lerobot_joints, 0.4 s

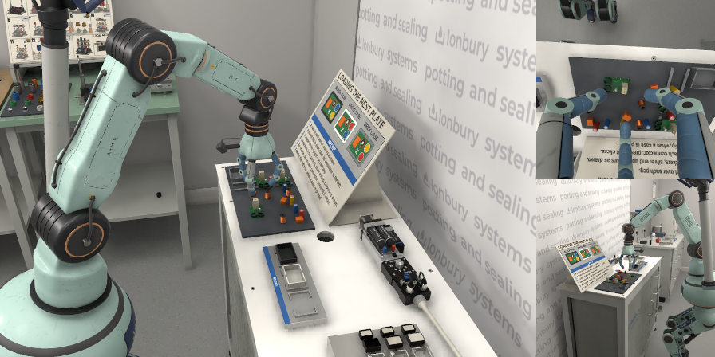R joints -32 16 102 -7 54 -27, 385 242 89, -2 -1 -100, 46 89 -1, 61, tips 0 -39 147, 33 19 146, -34 19 147. Torso joints 200. Base. Camera 185 -920 845, 17 83 -53, 98 -20 0
{"j1.pos": -31.7, "j2.pos": 16.0, "j3.pos": 102.0, "j4.pos": -6.6, "j5.pos": 54.2, "j6.pos": -27.3, "grip.pos": 43, "thumb_x.pos": 0.0, "thumb_y.pos": -38.5, "thumb_z.pos": 146.6, "index_x.pos": 33.3, "index_y.pos": 19.3, "index_z.pos": 146.3, "middle_x.pos": -33.9, "middle_y.pos": 19.3, "middle_z.pos": 146.6, "t1.pos": 200.3, "forward.pos": 0.0, "left.pos": 0.0, "turn_left.pos": 0.0}

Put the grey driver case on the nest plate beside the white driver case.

{"j1.pos": -41.7, "j2.pos": 22.7, "j3.pos": 92.6, "j4.pos": -7.7, "j5.pos": 57.4, "j6.pos": -32.1, "grip.pos": 43, "thumb_x.pos": 0.0, "thumb_y.pos": -39.0, "thumb_z.pos": 146.6, "index_x.pos": 33.4, "index_y.pos": 19.2, "index_z.pos": 146.2, "middle_x.pos": -33.7, "middle_y.pos": 19.0, "middle_z.pos": 146.5, "t1.pos": 200.2, "forward.pos": -0.1, "left.pos": 0.2, "turn_left.pos": 0.0}
